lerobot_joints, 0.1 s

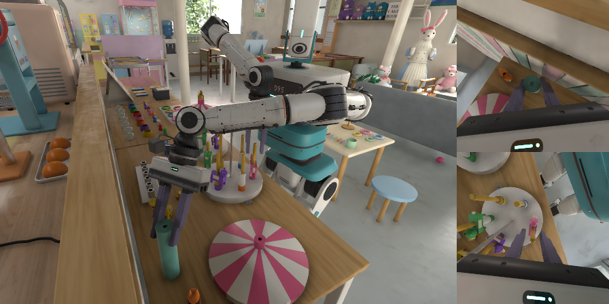R joints 131 0 -108 107 -52 65 39, 300 55 149, 0 0 -100, -79 62 0, 38. L joints 105 17 -115 55 -95 69 70, 716 225 134, 44 24 -87, 48 -88 0, 39. Torso joints 298. Base. Camera 826 596 549, -53 -70 -48, -81 59 2
{"right_j1.pos": 130.9, "right_j2.pos": 0.5, "right_j3.pos": -108.3, "right_j4.pos": 106.9, "right_j5.pos": -52.4, "right_j6.pos": 65.4, "right_j7.pos": 39.5, "right_grip.pos": 30, "left_j1.pos": 104.9, "left_j2.pos": 16.9, "left_j3.pos": -115.0, "left_j4.pos": 55.5, "left_j5.pos": -94.8, "left_j6.pos": 69.4, "left_j7.pos": 69.6, "left_grip.pos": 30, "t1.pos": 298.3, "forward.pos": 0.0, "left.pos": 0.0, "turn_left.pos": 0.0}

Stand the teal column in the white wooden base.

{"right_j1.pos": 134.3, "right_j2.pos": 2.4, "right_j3.pos": -103.4, "right_j4.pos": 101.8, "right_j5.pos": -46.9, "right_j6.pos": 74.4, "right_j7.pos": 36.8, "right_grip.pos": 39, "left_j1.pos": 106.1, "left_j2.pos": 17.0, "left_j3.pos": -114.5, "left_j4.pos": 55.6, "left_j5.pos": -94.3, "left_j6.pos": 70.5, "left_j7.pos": 69.1, "left_grip.pos": 23, "t1.pos": 298.4, "forward.pos": 0.0, "left.pos": 0.0, "turn_left.pos": 0.0}
